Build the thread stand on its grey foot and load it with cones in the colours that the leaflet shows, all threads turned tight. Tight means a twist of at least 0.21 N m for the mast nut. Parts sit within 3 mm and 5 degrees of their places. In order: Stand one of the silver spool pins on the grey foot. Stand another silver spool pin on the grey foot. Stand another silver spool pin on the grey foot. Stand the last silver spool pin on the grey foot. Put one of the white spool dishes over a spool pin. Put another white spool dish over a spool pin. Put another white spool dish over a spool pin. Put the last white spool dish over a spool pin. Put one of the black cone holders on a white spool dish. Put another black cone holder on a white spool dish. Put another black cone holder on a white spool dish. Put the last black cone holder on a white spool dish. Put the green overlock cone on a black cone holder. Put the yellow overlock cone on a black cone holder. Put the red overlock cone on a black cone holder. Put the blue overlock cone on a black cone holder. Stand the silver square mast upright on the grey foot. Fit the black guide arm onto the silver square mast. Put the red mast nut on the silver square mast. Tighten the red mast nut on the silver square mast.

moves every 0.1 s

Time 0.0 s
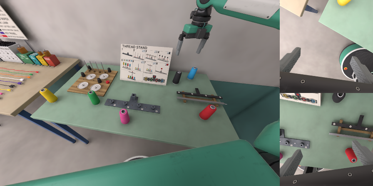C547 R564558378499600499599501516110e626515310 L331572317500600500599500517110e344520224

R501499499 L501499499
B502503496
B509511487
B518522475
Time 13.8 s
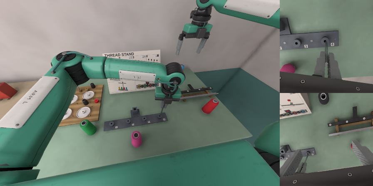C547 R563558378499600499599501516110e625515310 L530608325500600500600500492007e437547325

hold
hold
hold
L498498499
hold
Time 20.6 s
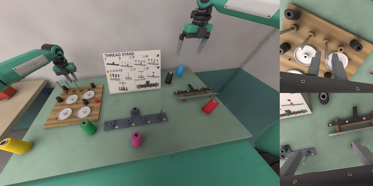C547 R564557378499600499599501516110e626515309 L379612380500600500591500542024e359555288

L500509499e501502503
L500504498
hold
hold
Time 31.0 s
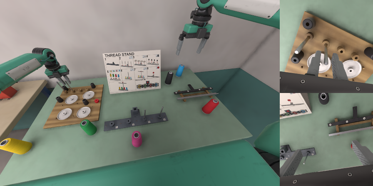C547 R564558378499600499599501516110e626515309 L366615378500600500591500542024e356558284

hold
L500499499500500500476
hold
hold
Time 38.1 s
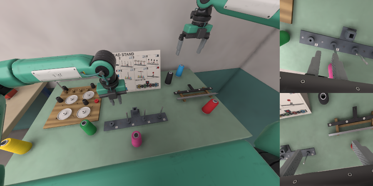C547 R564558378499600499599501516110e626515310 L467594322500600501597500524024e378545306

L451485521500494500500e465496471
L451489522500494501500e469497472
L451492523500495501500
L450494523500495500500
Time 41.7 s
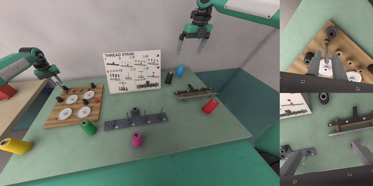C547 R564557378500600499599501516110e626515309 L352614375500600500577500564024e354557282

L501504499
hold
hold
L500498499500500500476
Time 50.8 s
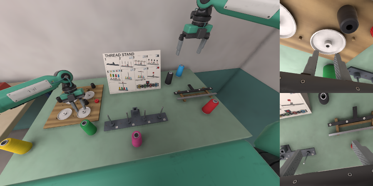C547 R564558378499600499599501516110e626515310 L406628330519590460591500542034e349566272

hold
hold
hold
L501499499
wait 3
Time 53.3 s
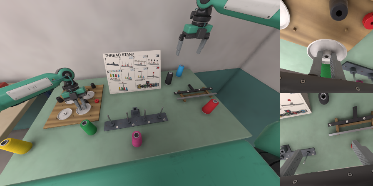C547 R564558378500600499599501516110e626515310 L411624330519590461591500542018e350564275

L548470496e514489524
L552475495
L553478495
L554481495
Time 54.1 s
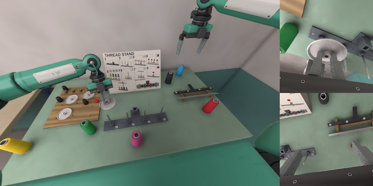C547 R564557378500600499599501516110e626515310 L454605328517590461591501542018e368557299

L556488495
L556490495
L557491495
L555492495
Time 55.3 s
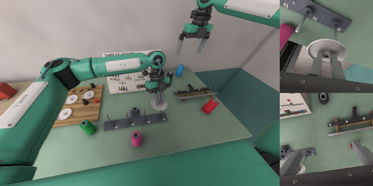C547 R564557378499600499599501516110e625515309 L524599323517590461591502542018e426554325

L517517498
L504512499
L500504499
hold
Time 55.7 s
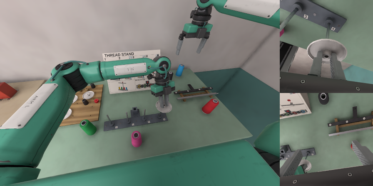C547 R563557378499600499599501516110e625515309 L531605323517590461590501543018e430557325

hold
hold
hold
L498499499
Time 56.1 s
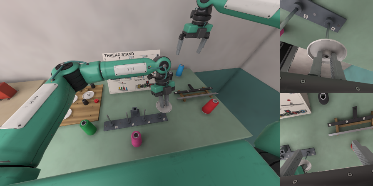C547 R563557378499600499599501516110e625515309 L531605323517590461590501543018e430557325

L497499499
hold
hold
hold
L498504500
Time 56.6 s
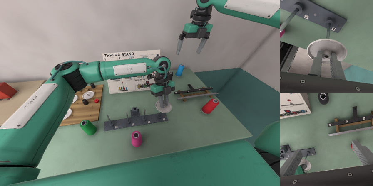C547 R563557378499600499599501516110e625515310 L531605323517590461591501543018e430557325

L497510501
L497517501e500507500
L498524500
L498535500
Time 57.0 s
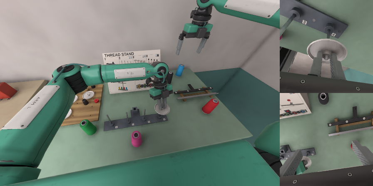C547 R563557378499600499599501516110e625515309 L530611323517590461591501542018e429560325

L498544500
L499540499
L499531499
L499521499
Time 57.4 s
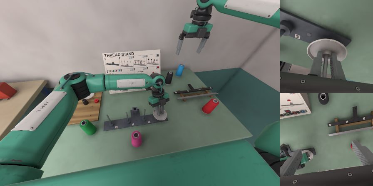C547 R563557378499600499599501516110e625515309 L530629323517590461591501542018e429569325

L499515499
L499508499
hold
hold
L499499499500500500500
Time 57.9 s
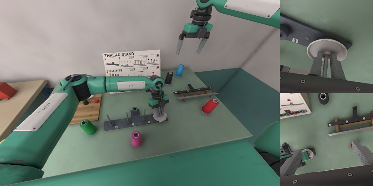C547 R563557378499600499599501516110e625515310 L530631324518590461591501542018e430571324

hold
hold
hold
L499499499500500500516
hold
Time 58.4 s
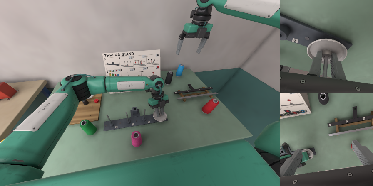C547 R563557378499600499599501516110e625515310 L530631323518590461591501542030e429571324

hold
L500499499
hold
L499493502
L498484507
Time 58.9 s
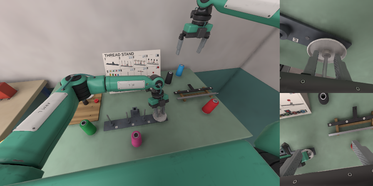C547 R563557378499600499599501516110e625515309 L530630324518590460591501542034e430571324

L491479518501499500500
L482479528501498500500
L469480532500497500500
L459482532500497500500
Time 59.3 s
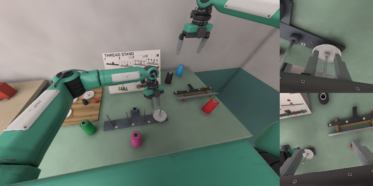C547 R563557378499600499599501516110e625515309 L520621336519590462589501545034e424566324

L452484531500497500500
L451487527500497500500
L449488526500497500500
L449489524500498500500
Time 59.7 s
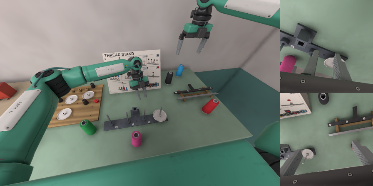C547 R564557378499600499599501516110e625515309 L500616348521590462587500549034e409563322

L448491522500498500500e468493490
L447492522500497500500
L445493521500497500500
L446494519500497500500
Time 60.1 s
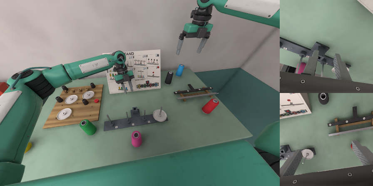C547 R564557378499600499599501516110e626515309 L478613357523590463585500552034e396561317

L445495518500497501500
L444495518500498501500
L444496517500498500500
L444498516500497500500e479496487
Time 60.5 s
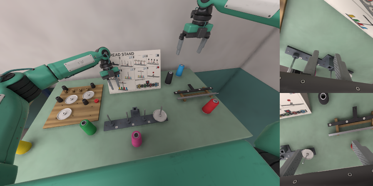C547 R564557378499600499599501516110e626515309 L457612364524590464583500555034e385560311

L443500514501497500500
L443500513501497500500
L443503512500497500500
L444506510500498501500
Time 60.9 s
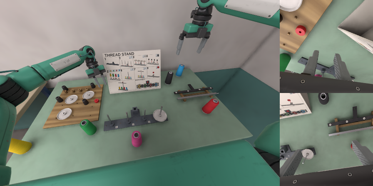C547 R564557378499600499599501516110e626515309 L431613370526590465580500559034e377559306

L443509508500498501500
L443512505500497500500
L447518499500497500500
L452524494500497501500
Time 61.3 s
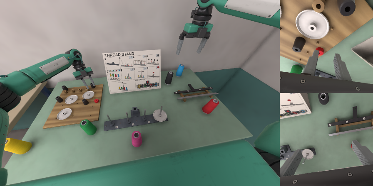C547 R564557378499600499599501516110e626515309 L408619372527590466578500562034e371562301

L464526490e488507487
L477523488501498500500
L490514490
hold
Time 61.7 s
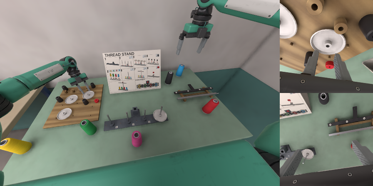C547 R564557378499600499599501516110e626515309 L400627368528590467577499564034e366564295

hold
hold
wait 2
L501499499
hold
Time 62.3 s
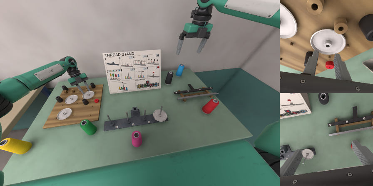C547 R564557378499600499599501516110e626515309 L400627368528590467577500564034e365564295

L501499499
hold
hold
L500508499
L500517499
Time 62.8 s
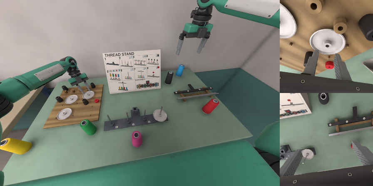C547 R564557378499600499599501516110e626515309 L400628368528590467577500564034e366565295

L500519499
L500514500
L500507499
hold
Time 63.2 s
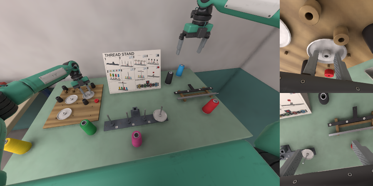C547 R564557378499600499599501516110e626515309 L400634368528590467577500564034e367568296

hold
hold
L500499499500500500466
hold
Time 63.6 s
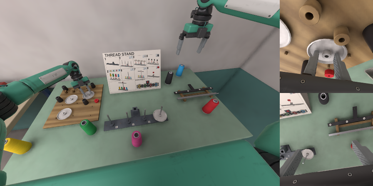C547 R564557378499600499599501516110e626515309 L400635368528590467577500564032e366568296

hold
hold
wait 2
L503488498
L508477496500501500500
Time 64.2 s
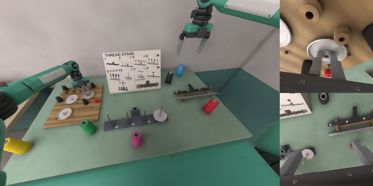C547 R564557378499600499599501516110e626515309 L401633368528590467577500564018e366567295

L521471490500502500500
L534472482500503500500
L543474478500503500500
L546476477499503500500
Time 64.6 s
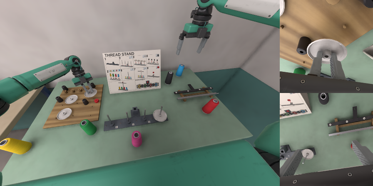C547 R564557378499600499599501516110e626515309 L413622362526590466579500561018e364563294

L549479476499504500500
L550481476500504500500e507491508
L550482476500503499500
L551482475499503499500
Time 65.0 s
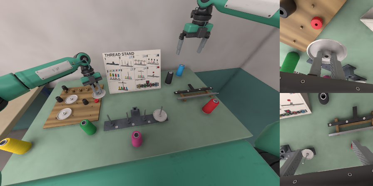C547 R564557378499600499599501516110e626515309 L434614353524590465582501557018e366559296

L550482476499503499500
L551483475500504500500
L550485475500504500500
L550486475500503500500e521493518
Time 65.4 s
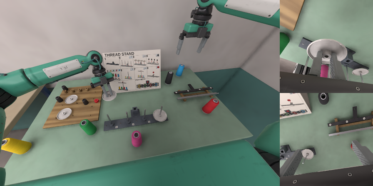C547 R564557378499600499599501516110e626515309 L452608344522590464585501553018e372557302

L550486476500503499500e524493519
L551486475500504499500e528495520
L551488474499504499500e530495520
L550489475499503500500
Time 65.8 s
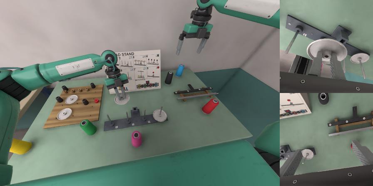C547 R564557378499600499599501516110e626515309 L476603333520590462588501548018e383555310

L550490475500503500500
L550491475500503500500
L548495476500503500500
L544500478500503499500
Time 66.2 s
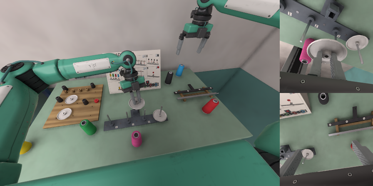C547 R564557378499600499599501516110e626515309 L497599323517590461590502544018e398552318

L530508484
L516514491500501499500
L505511497
hold
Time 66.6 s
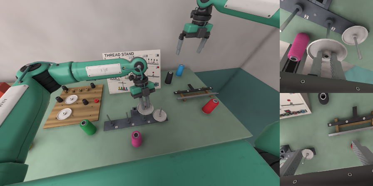C547 R564557378499600499599501516110e625515309 L506604319517590460591501542018e405555321

hold
L499499498
L499500498
L498504499
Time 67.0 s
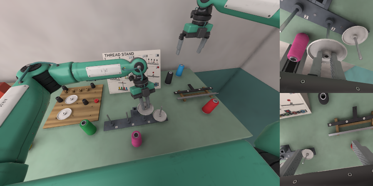C547 R564557378499600499599501516110e625515309 L506604319518590461591501542018e405555321

L498510500
L498518499501500500500e501508500
L499525499e501511500
L499536499e502516500
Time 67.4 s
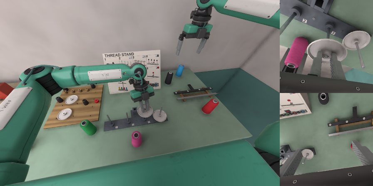C547 R564558378499600499599501516110e626515310 L506612319517590461591501542018e405559321

L498544500500500500500e501524499
L498539500
L499532499
L499521498
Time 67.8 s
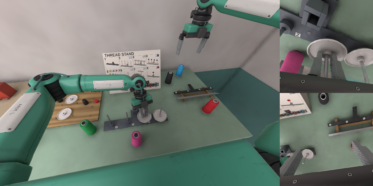C547 R564557378499600499599501516110e626515309 L505628319517590461591501542018e406567320

L499515498
L499507499
hold
hold
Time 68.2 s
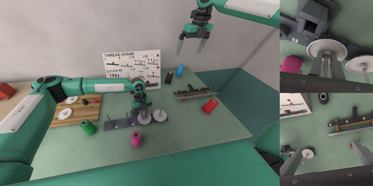C547 R564557378499600499599501516110e625515310 L505631319517590461591501542018e406570320

L499499499
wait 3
L500499499500500500516
hold
hold
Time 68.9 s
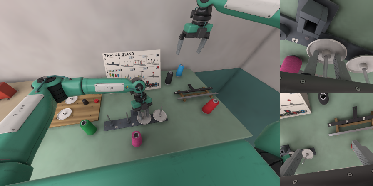C547 R564557378499600499599501516110e625515309 L505631319517590461591501542034e406569320

L499499499
hold
L499492502
L498483505
L490477513
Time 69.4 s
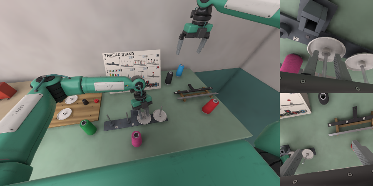C547 R564557378499600499599501516110e625515309 L505629320517590461591501542034e406568320

L479477521
L466479524
L456483521
L450487517
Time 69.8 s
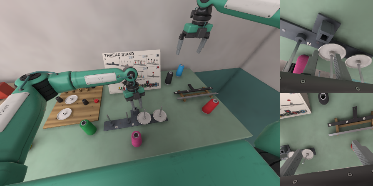C547 R564557378499600499599501516110e625515309 L492620329517590461591501542034e396563317

L448490514e464491483
L447493512
L447494510
L446495508
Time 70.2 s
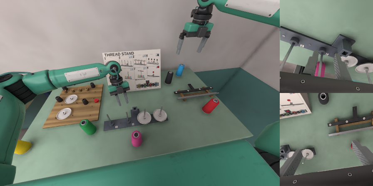C547 R564556378499600499599501516110e626514309 L471616335518590461591501542034e381560309

L445497507
L445499505e470497476
L446500504e471496475
L445500504e474497475
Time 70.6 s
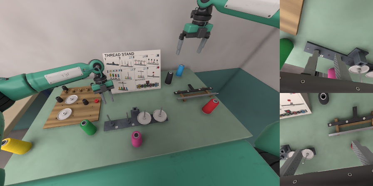C547 R564557378499600499599501516110e626515309 L448616337518590461591500542034e368559298

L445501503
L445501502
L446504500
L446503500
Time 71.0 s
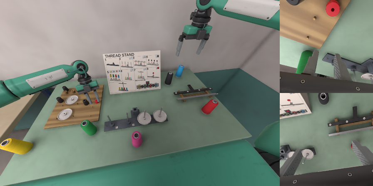C547 R564559378499600499599501516110e626515310 L425618339518590460591500542034e358561287

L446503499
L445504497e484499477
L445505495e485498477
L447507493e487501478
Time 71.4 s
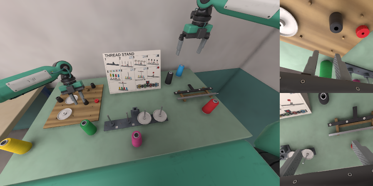C547 R564557378499600499599501516110e626515310 L402619338518590460591500542034e351559276

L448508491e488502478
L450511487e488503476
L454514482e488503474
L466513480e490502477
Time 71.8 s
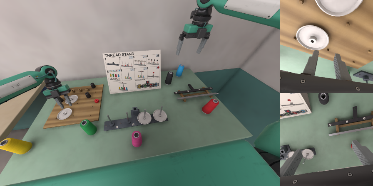C547 R564557378499600499599501516110e626515310 L382624332518590460591500542034e345561265

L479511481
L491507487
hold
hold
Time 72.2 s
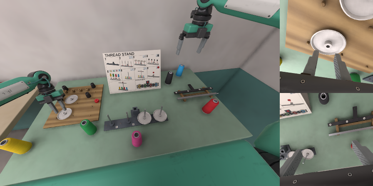C547 R564557378500600499599501516110e626515310 L376627327518590460591500542034e343561260

hold
L501508499
L501516498
L501519498
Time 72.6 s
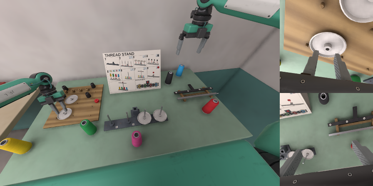C547 R564557378499600499599501516110e626515310 L376631327518590460591501542034e343562260

L501514499501500500500
L501507499
L500502499
hold
